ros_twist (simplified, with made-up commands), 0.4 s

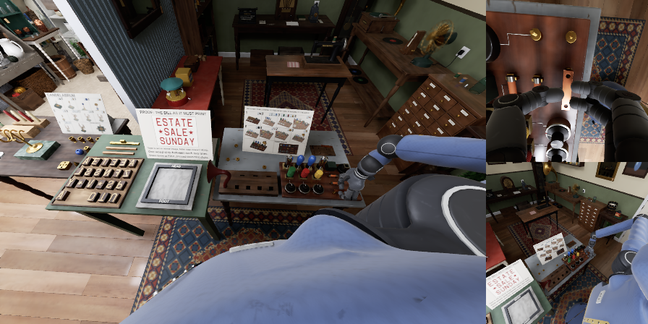R 298 -673 63, 0 -1 -100, -92 39 0, 9, tips 0 -16 158, 15 15 160, -15 15 160. Base. Head -20 54. Camera 120 -36 884, 55 -19 -81, -34 -94 -1

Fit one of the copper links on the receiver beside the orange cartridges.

twist: {linear: {x: -0.001, y: 0.000, z: -0.012}, angular: {x: 0.00, y: 0.00, z: 0.00}}
gripper: {position: 0.000}
thumb: {thumb_x: 0.000, thumb_y: 0.000, thumb_z: 0.000}
index: {index_x: 0.000, index_y: 0.000, index_z: 0.000}
middle: {middle_x: 0.000, middle_y: 0.000, middle_z: 0.000}
cmd_vel: {linear: {x: 0.000, y: 0.000}, angular: {z: 0.000}}
head: {pan: 0.00, tilt: 0.00}
